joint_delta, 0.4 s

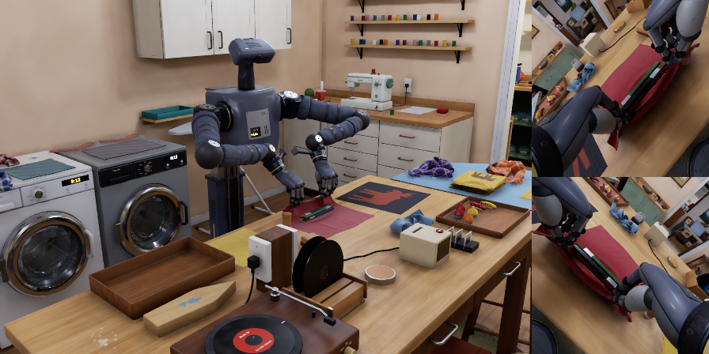R joints 79 39 -108 138 26 -77 94, 382 -59 62, 2 6 -100, 95 31 3, 0, tips 15 41 125, 21 52 126, 5 52 125, -13 47 122, -28 49 109. L joints 71 50 -102 140 23 -74 84, 381 103 53, 1 -5 -100, -95 30 -3, 0, tips 15 -42 125, 22 -49 125, 6 -51 125, -13 -47 121, -27 -49 109. Torso joints 728. Base. Camera 1618 -1371 734, -70 65 -30, 69 73 -2

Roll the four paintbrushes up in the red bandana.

R505501503493510506491500t505536480i498478489m500490494r500500500l500500500 L504501504495512506494500t504463480i496520490m498510494r500500500l500500500 B500500500
